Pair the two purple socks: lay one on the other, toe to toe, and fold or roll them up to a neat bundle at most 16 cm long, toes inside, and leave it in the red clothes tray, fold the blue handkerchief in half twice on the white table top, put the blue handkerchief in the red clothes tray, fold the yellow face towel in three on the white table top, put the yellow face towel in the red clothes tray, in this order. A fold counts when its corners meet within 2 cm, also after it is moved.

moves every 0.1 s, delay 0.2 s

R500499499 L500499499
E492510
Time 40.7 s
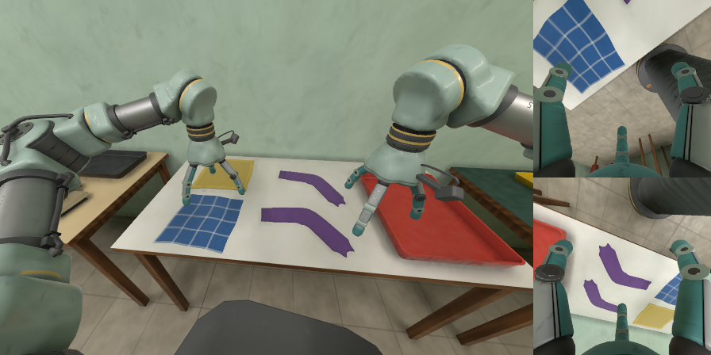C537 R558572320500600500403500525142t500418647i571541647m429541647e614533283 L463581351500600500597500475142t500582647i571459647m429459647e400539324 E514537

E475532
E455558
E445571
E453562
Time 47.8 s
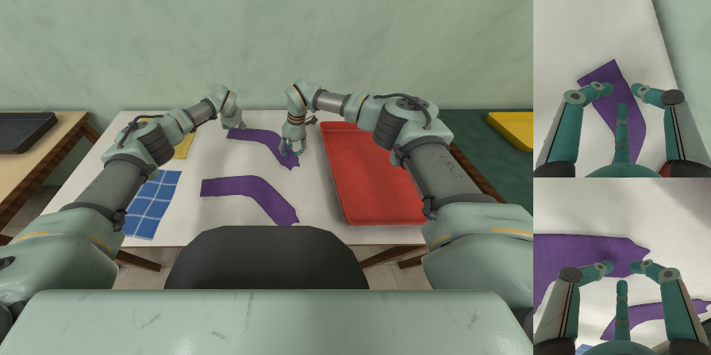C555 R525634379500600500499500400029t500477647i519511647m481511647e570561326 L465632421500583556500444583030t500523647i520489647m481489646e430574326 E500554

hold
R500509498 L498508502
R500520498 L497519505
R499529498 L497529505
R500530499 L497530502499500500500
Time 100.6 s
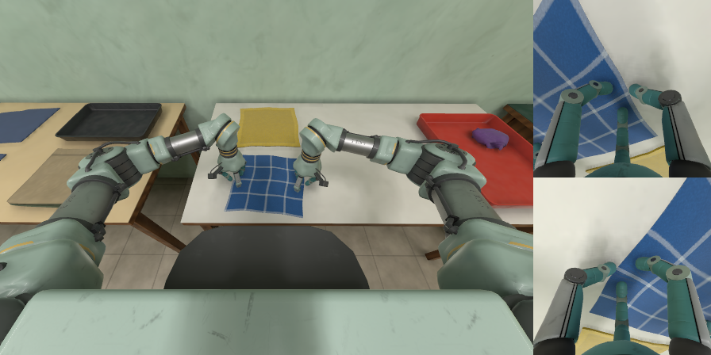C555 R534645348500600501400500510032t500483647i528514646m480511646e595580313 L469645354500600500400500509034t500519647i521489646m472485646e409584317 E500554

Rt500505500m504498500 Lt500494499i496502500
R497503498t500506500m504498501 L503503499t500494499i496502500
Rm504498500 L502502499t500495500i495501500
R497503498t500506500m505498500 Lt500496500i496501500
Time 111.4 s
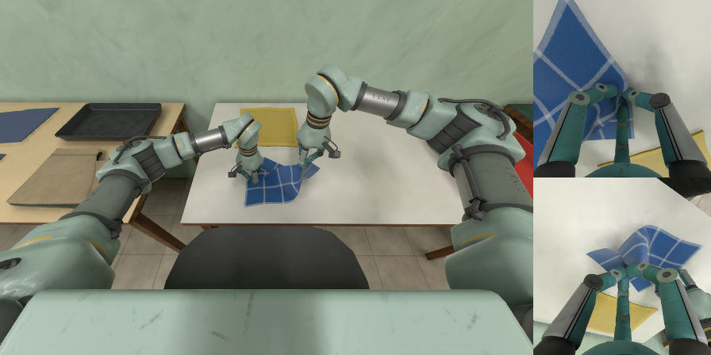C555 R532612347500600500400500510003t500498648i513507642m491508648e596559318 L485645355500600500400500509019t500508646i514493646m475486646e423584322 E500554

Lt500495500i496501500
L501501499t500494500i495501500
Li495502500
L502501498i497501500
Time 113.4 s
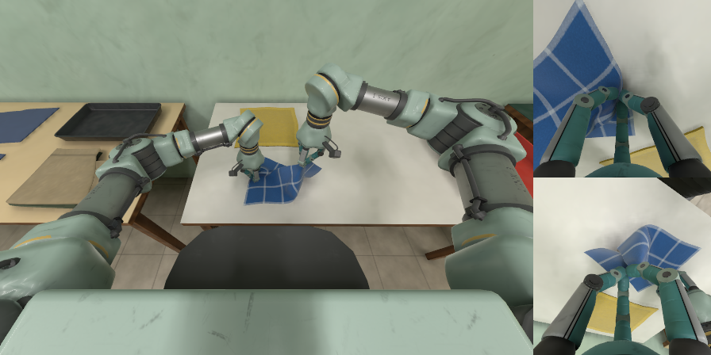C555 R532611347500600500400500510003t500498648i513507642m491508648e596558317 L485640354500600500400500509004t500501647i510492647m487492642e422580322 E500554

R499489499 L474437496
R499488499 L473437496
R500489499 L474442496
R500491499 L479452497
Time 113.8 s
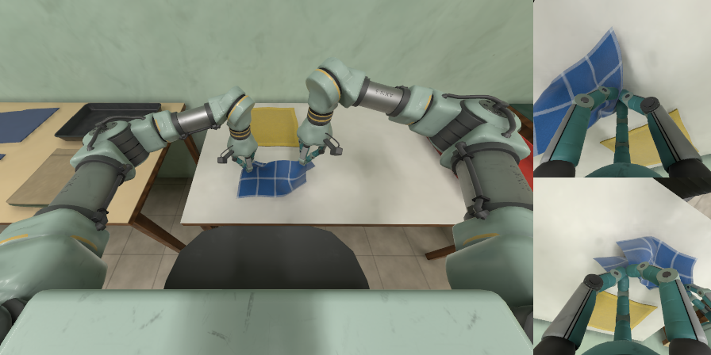C555 R532608347500600500400500510003t500498648i513507642m491508648e596556317 L479621354500600500400500509004t500501647i510492647m487492642e414567324 E500554

R500494499 L485466497
R500496499 L492481498
hold
hold
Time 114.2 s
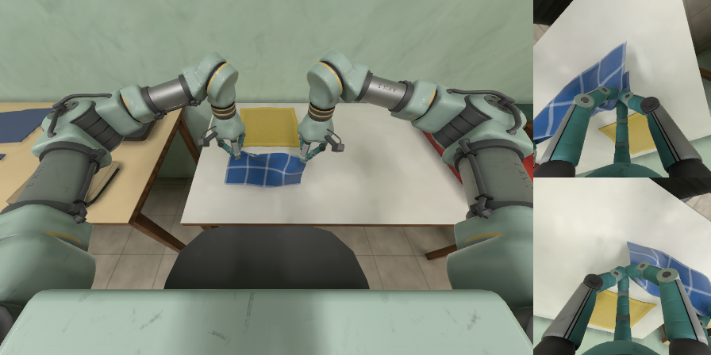C555 R532606347500600500400500510003t500498648i513507642m491508648e596555318 L472607353500600500400500509004t500501647i510492647m487492642e410559323 E500554

hold
hold
hold
B500500497
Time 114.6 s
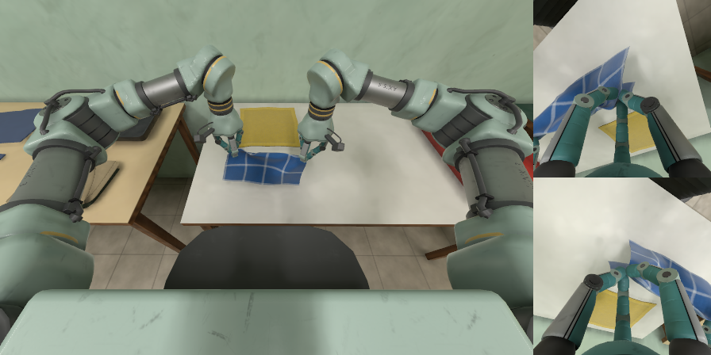C555 R532605347500600500400500510003t500498648i513507642m491508648e596555318 L472605353500600500400500509004t500501647i510492647m487492642e409557323 E500554

B500500489
B500500477
B500500463
L501498499 B500500451
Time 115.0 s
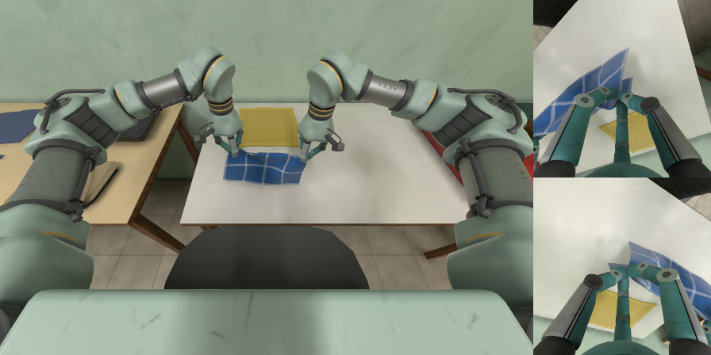C555 R532605347500600500400500510003t500498648i513507642m491508648e597555317 L472605353500600500400500509004t500501647i510492647m487492642e410557324 E500554

B500500441
Lt500490494 B500500433
B500500426
B500500421
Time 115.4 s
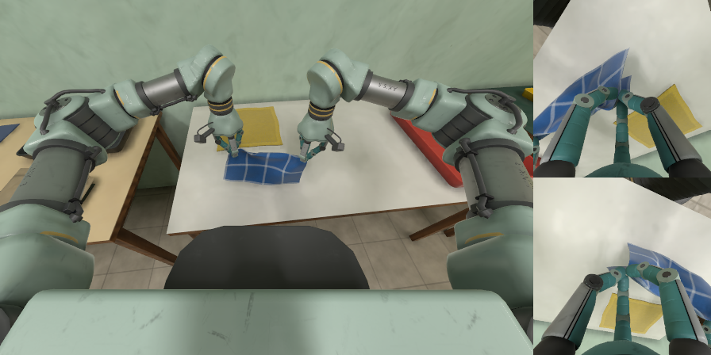C555 R532605347500600500400500510003t500498648i513507642m491508648e596555317 L472605353500600500400500509004t500501647i510492647m487492642e409557323 E500554

B500500419
B500500418
B500500420
B500500424
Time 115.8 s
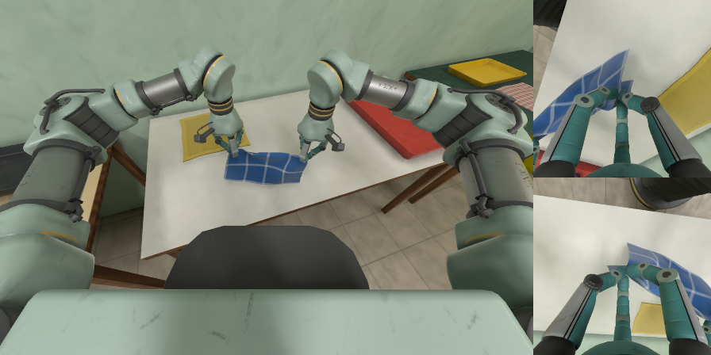C555 R532605347500600500400500510003t500498647i513507642m490508648e596555317 L472605353500600500400500509004t500501647i510492647m487492642e409557323 E500554

B500500430
B500500438
B500500448
B500500459
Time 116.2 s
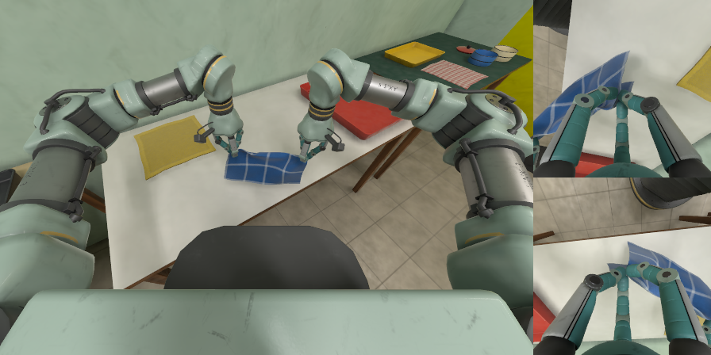C555 R532605347500600500400500510003t500498647i513507642m490507648e596555317 L472605353500600500400500509003t500501647i510492647m487492642e409557323 E500554

B500500471
B500500484
hold
hold
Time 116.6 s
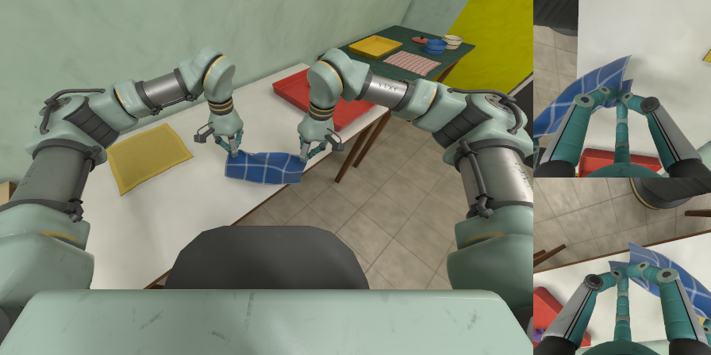C555 R532605347500600500400500510003t500498647i513507642m490507648e595555318 L472605353500600500400500509003t500501647i510492647m487492642e409557323 E500554

hold
hold
hold
hold
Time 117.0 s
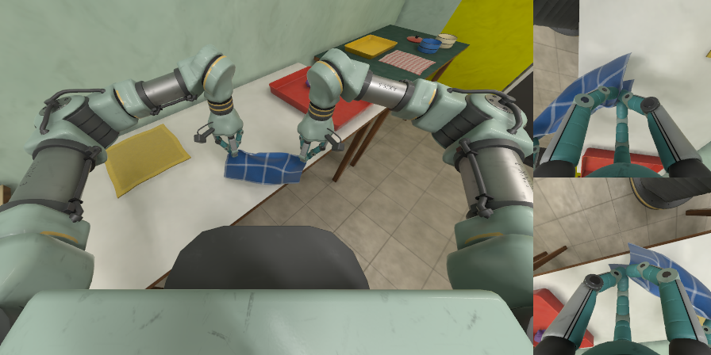C555 R532605347500600500400500510003t500498647i513507642m490507648e596555318 L472605353500600500400500509003t500501647i510492647m487492642e409557323 E500554

hold
hold
hold
hold
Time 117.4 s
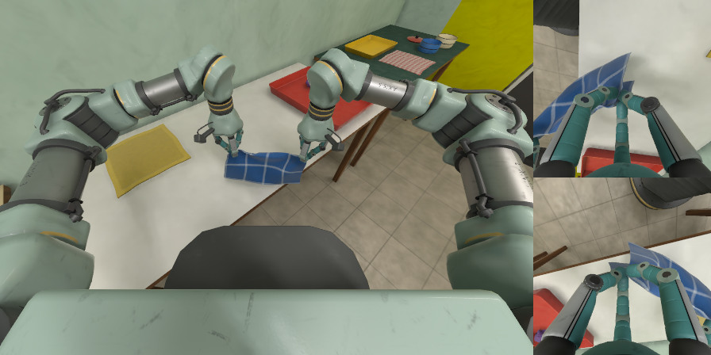C555 R532605347500600500400500510003t500498647i513507642m490507648e596555318 L472605353500600500400500509003t500501647i510492647m487492642e409557323 E500554

hold
R500499499500499500500 L501499497500499500500
R503499500500494500500 L506499489500496500500
R506499502500488500500 L513499479500491500500
R511499505500481500500 L521499466500485500500
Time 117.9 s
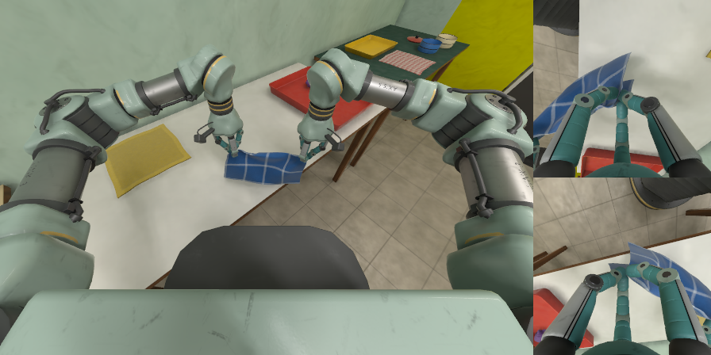C555 R532605347500600500400500509003t500498647i513507642m490507648e596555318 L472605353500600500400500509003t500501647i510492647m487492642e409557323 E500554

R513500506500476500500 L527500457500480500500
R515500508500473500500 L531500451500477500500
R516501507500471500500 L532500448500476500500
R516500508501471500500 L532500448500476500500
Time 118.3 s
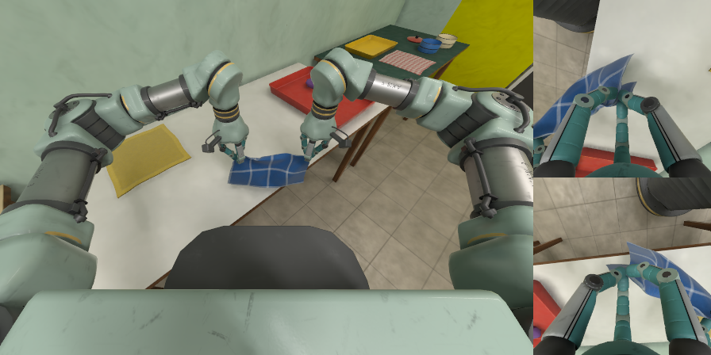C555 R535605349500600500400500492003t500498647i513507642m490508648e597553317 L477605344500600500400500495003t500501647i510492647m487492642e412560323 E500554

R516501508501470500500 L532501448500476500500
R515505508501471500500 L531506449500476500500
R514513507500472500500 L530513452499478500500
R510528506500479500500 L522528464499483500500
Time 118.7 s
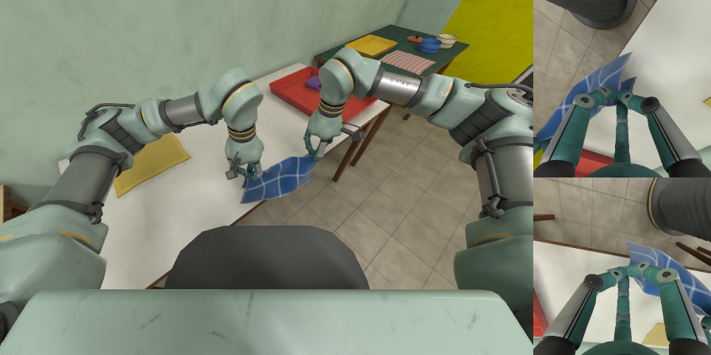C555 R541606352500600500410500456003t500498647i513507642m491508648e601550314 L489606326500600501406500466003t500501647i509491647m487492642e423567326 E500554

R505542505500487500500 L512542479499489500500
R497552508 L499552496e494544486
R488553513 L489553509500498499500
R480549520 L480550520
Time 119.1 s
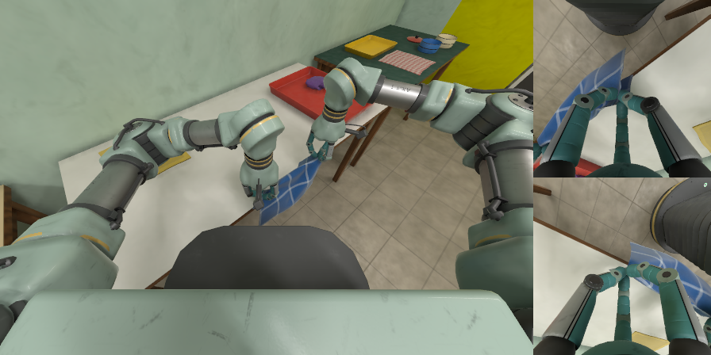C555 R544614354500600500422500438003t500498647i513507642m491509648e602553314 L495614315499600500414499450003t500501647i509491647m487492642e430576326 E500554

R475543526 L475544526
R472536531 L471537531
R470529534 L470529534
R468523535 L468523536
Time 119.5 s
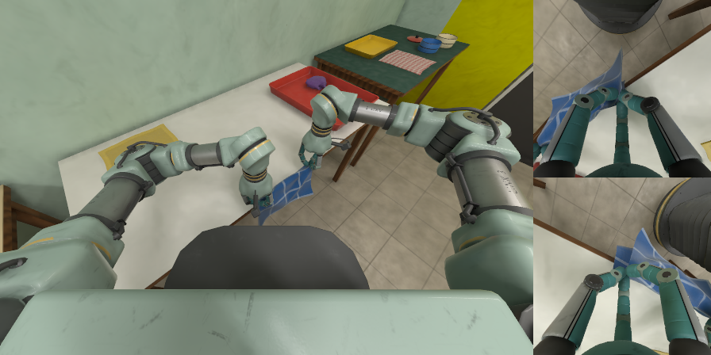C555 R539632361500600500423500436003t500498647i513507642m491509648e592565318 L490632321500600500415500448003t500500647i509491647m487492642e420589319 E500554

R468517536 L468518536
R471514532 L470514533
R475510527 L475510528
R484506517 L484506518
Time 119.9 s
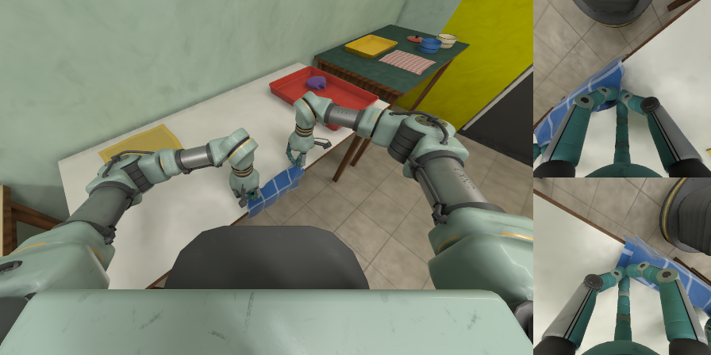C555 R530640372500600500423500436003t500498647i513507642m491509648e580569323 L481640332500600499415500448003t500500647i509491647m487492642e414590316 E500554

R492502508
L498500502
hold
hold
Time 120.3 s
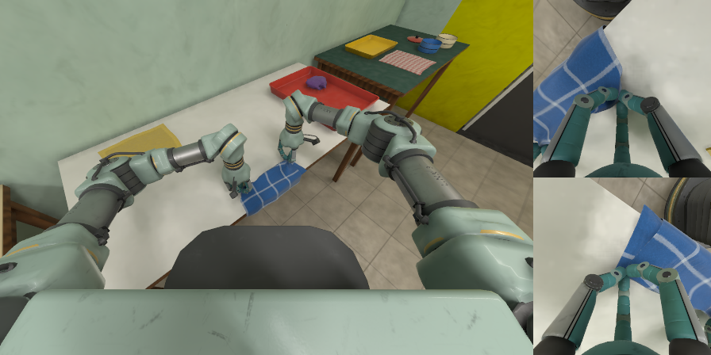C555 R524643379500600500423500436003t500498647i513507642m491509648e568570325 L475643339500600499415500448003t500500647i509491647m487492642e410590314 E500554

hold
hold
hold
L501498499
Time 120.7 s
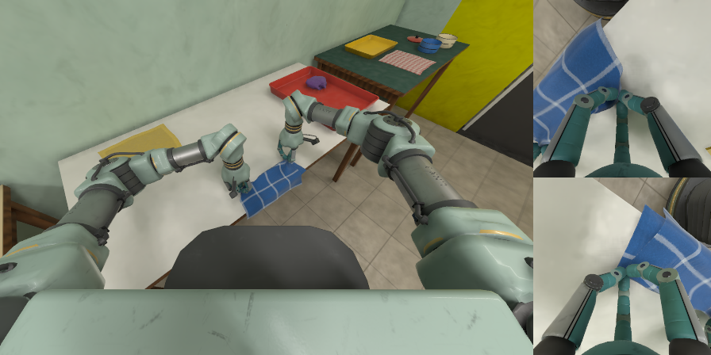C555 R523643379500600500423500436003t500498647i513507642m491509648e568570325 L475643339500600500415500448003t500500647i509491647m487492642e410590314 E500554

hold
hold
L501499499
hold
hold
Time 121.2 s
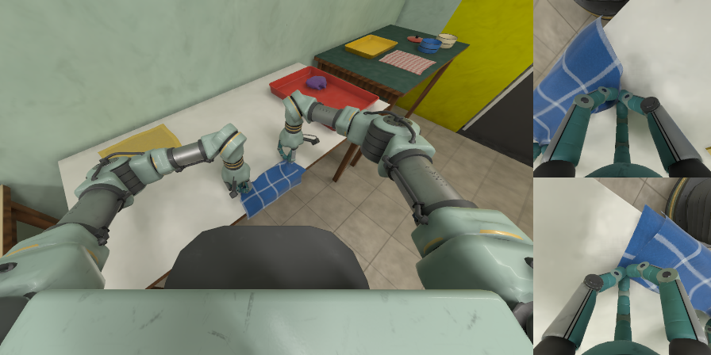C555 R524643379500600500423500436003t500498647i513507642m491509648e568570325 L475643339500600500415500448003t500500647i509491647m487492642e410590314 E500554

hold
R502492502t500507496i502501501m511490493 L497492498t500493495i489510493
R503484504500499500500t500482504i517510506m491502502 L494484498500501500500t500508499i500504497m494496502
R506470503503497502500t500448504i538522507m462519503 L491473501500505500500t500527501i516495500m485491504
R508461497507493504500t500438500i545526503m451526499 L490466504500511500500t500535500i522489499m482489504
R512464486513489508500m456524497 L494470509500518500500t500529500i522488501m486492503
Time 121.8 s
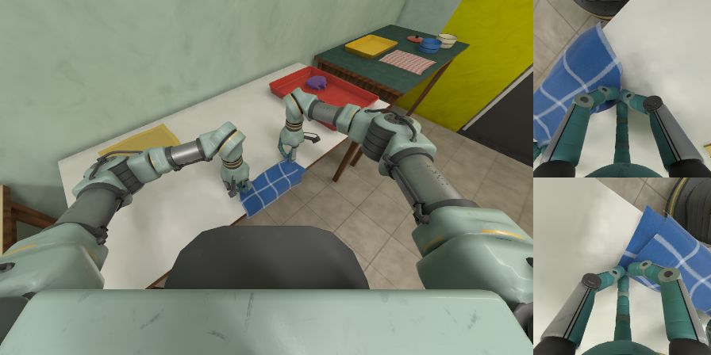C555 R524639380500600501423500436032t500480652i527516648m482511650e568568325 L474639339500600500414500449014t500509647i512493646m482489644e408587314 E500554

R516473474517486510500t500474494m475514495 L499479511500525500500t500515499i513493500
R519483465519483512500i507504498 L502489514500529501500
R520486461521482514500 L504495515500532501500t500501500
R520488459522481514500 L504497515500533500500
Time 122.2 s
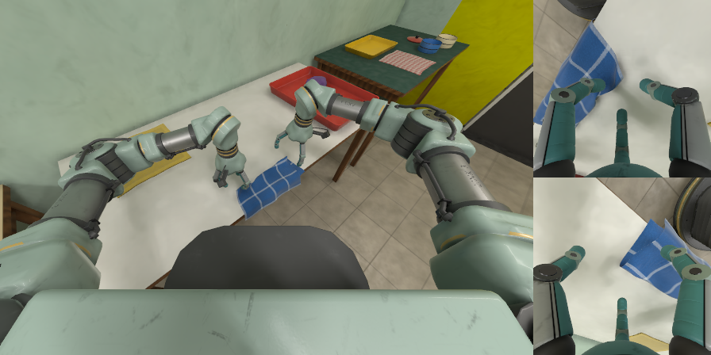C555 R528630376491599514431504428121t500432648i559534648m441534648e583565322 L472632342500600500406500467058t500537647i532482647m469482647e407581317 E500554

R519490458522480514500 L504498515500533500500
R518494459522480514500 L504498515501533499500
R516500460522480514500 L504498516501533500500
R513512462522481514500 L504498515500533500500
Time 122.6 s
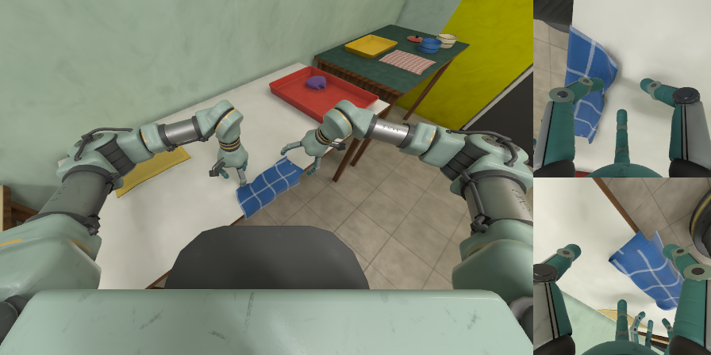C555 R534626363469588536449517416125t500429647i561535647m439535647e612572304 L474631348500600500400500508059t500538647i533481647m468481647e409575320 E500554

R510523465523481514500 L504497515500533500500
R504536470521482513500 L504498515500533500500
R498545476518484511500 L503498514500531500500
R492545484512489508500 L502498510500523500500
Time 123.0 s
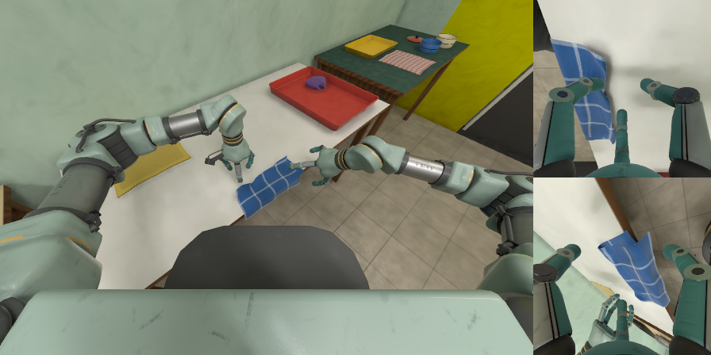C555 R537632352448571547464532412126t500429647i561535647m439535647e625581284 L475631354500600500410500544059t500538647i533481647m468481647e412571322 E500554

R488539493507494505500
R489525498
R492513500 L499499500
hold
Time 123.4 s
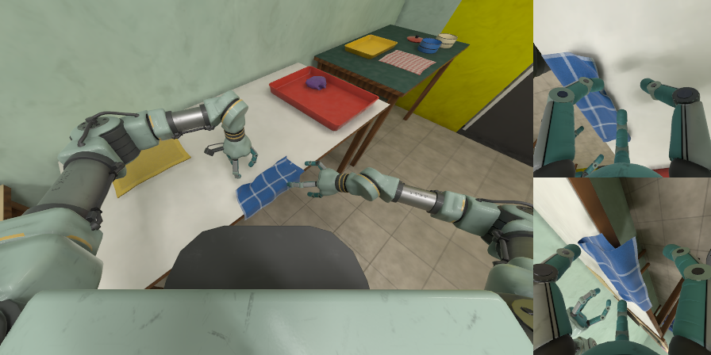C555 R534644349438562549470539413126t500429647i561535647m439535647e625589278 L476630356500600500421500561059t500538647i533481647m468481647e414569323 E500554

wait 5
L498499499
hold
hold
hold
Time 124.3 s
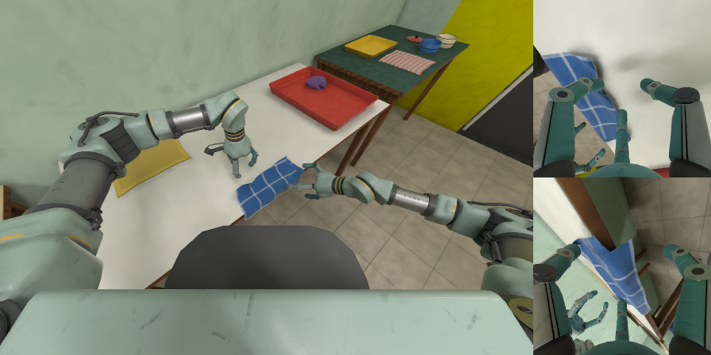C555 R533647349438562549470539413126t500429647i561535647m439535647e623592278 L476631357500600500421500561059t500538647i533481647m468481647e414569323 E500554

R496504503503500504500
R491509507506500507500
R484512513508500509500e485520503
R480511517507500508500
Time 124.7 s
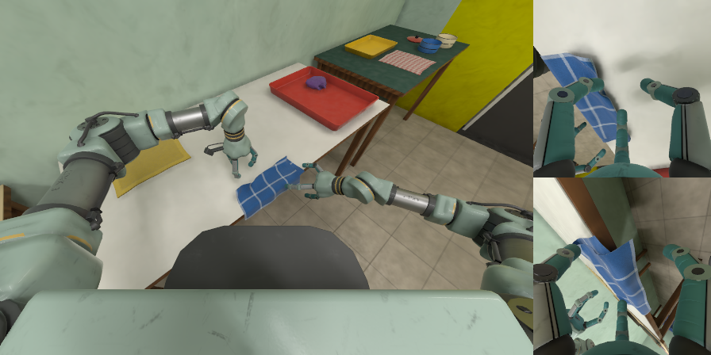C555 R532648350436558550469540414126t500429647i561535647m439535647e623594278 L476631357500600500421500561059t500538647i533481647m468481647e414569323 E500554

R477506521
R477503521502500503500
R479499520
R482499516
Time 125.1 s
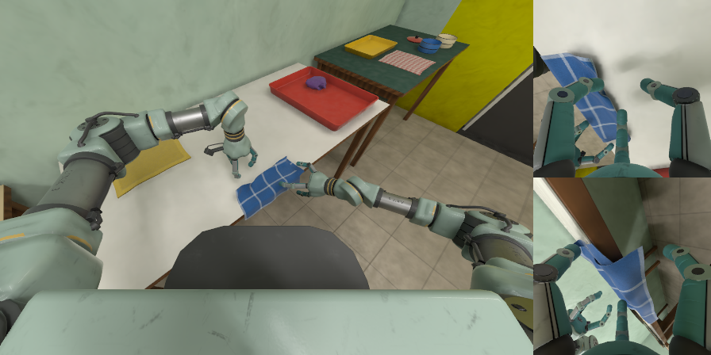C555 R527651356432551553466543416126t500429647i561535647m439535647e618598280 L476631357500600500421500561059t500538647i533481647m468481647e414569323 E500554

R488498510
hold
R498498501
hold
